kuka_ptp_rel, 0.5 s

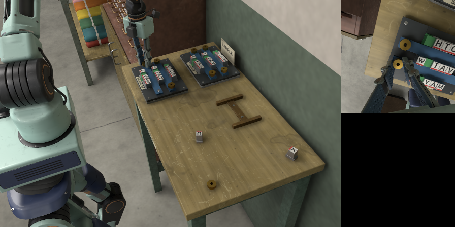R joints -79 53 -49 98 48 54 157, 391 369 912, -1 0 -100, 56 -83 -1, 23. Torso joints 408. Base. Camera 182 -706 1622, 19 71 -68, 94 -34 -9

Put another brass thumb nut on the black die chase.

PTP_REL {A1 -0.14, A2 -0.69, A3 0.49, A4 0.88, A5 -0.05, A6 -1.09, A7 -1.37}
GRIP(34.8)
